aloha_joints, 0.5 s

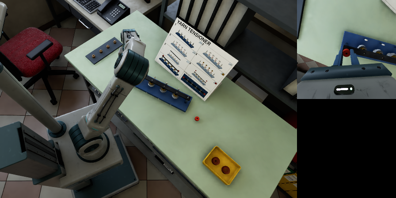R joints -6 35 52 107 -33 55 -164, 397 341 112, -1 0 -100, 84 -55 0, 23. Torso joints 511. Base. Camera 145 -299 1040, 25 38 -89, 90 -42 7
[-0.108, 0.609, 0.909, 1.863, -0.575, 0.965, -2.858, 0.21, 0.511, 0.000, 0.000, 0.000]

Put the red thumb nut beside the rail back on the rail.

[-0.118, 0.623, 0.895, 1.872, -0.591, 0.946, -2.846, 0.16, 0.511, 0.000, 0.000, 0.000]
